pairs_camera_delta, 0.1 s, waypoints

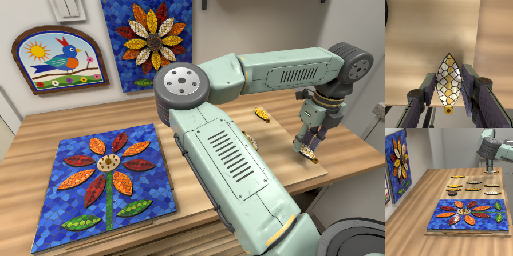R 325 48 595, 0 76 65, 95 -21 25, 36. Base. Camera 485, 1 -76 -65

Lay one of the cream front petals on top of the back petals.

position x=-43 y=-18 z=-16 rotation rx=+0.0 ry=-3.0 rz=-2.2 grip=-6 | base forward=-1 left=+0 turn_left=+0.0
